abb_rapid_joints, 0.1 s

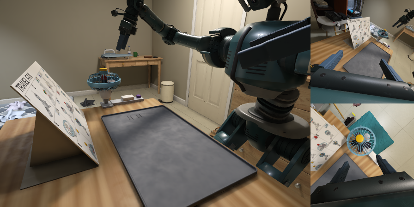R joints 111 68 -82 96 -96 103 49, 481 -421 314, 33 -15 -93, -41 -91 0, 80. L joints 32 54 19 117 -75 90 -9, 412 286 348, 51 -74 -44, -79 -60 9, 110. Torso joints 325. Base. Camera 632 473 362, -33 -87 -36, -94 35 2
T_ROB_R: MoveAbsJ [111.0,68.5,-81.7,95.9,-96.2,103.2,48.9], vmax, fine, tool0;
T_ROB_R: g_MoveTo 80.5;
T_ROB_L: MoveAbsJ [31.5,54.5,18.9,117.3,-75.2,89.7,-9.2], vmax, fine, tool0;
T_ROB_L: g_MoveTo 110.0;
Set_torso [324.8];
Set_base [0.0,0.0,0.0];

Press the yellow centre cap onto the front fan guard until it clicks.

Stop;
